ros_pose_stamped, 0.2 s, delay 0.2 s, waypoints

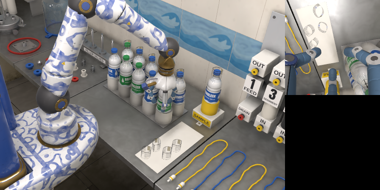R 421 -180 207, -1 1 -100, 67 75 0, 52, tips 0 -34 147, 29 17 146, -29 17 147. Base. Camera -342 -814 1027, 56 55 -62, 72 -69 4
pose: {position: {x: 0.4209, y: -0.1800, z: 0.2074}, orientation: {x: -0.356, y: -0.934, z: -0.003, w: 0.005}}
gripper: {position: 0.0517}
thumb: {thumb_x: 0.0000, thumb_y: -0.0339, thumb_z: 0.1467}
index: {index_x: 0.0294, index_y: 0.0168, index_z: 0.1464}
middle: {middle_x: -0.0291, middle_y: 0.0172, middle_z: 0.1470}
base: {forward: 0.0000, left: 0.0000, turn_left: 0.000}

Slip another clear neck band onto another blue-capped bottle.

pose: {position: {x: 0.4024, y: -0.1933, z: 0.1563}, orientation: {x: -0.361, y: -0.933, z: -0.002, w: 0.004}}
gripper: {position: 0.0525}
thumb: {thumb_x: 0.0000, thumb_y: -0.0343, thumb_z: 0.1467}
index: {index_x: 0.0300, index_y: 0.0172, index_z: 0.1473}
middle: {middle_x: -0.0292, middle_y: 0.0173, middle_z: 0.1470}
base: {forward: -0.0001, left: -0.0003, turn_left: 0.000}
